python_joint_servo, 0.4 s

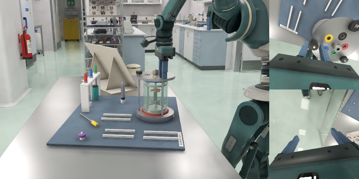R joints 117 30 -96 103 -65 92 -108, 407 -88 378, 0 0 -100, 0 100 0, 110. L joints 27 140 -67 137 -73 42 68, 162 464 219, 0 0 -100, 93 -37 0, 37. Torso joints 466. Base. Camera -744 1142 474, 83 -49 -27, -51 -86 0
right.servo_j([2.049, 0.527, -1.683, 1.801, -1.140, 1.607, -1.882])
right.gripper.move(0.110)
left.servo_j([0.474, 2.436, -1.170, 2.393, -1.269, 0.741, 1.195])
left.gripper.move(0.037)
torso.move(0.466)
base.move(0.000, 0.000, 0.000)

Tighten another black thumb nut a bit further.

right.servo_j([2.050, 0.527, -1.683, 1.800, -1.140, 1.608, -1.882])
left.servo_j([0.414, 2.456, -1.151, 2.393, -1.231, 0.697, 1.897])
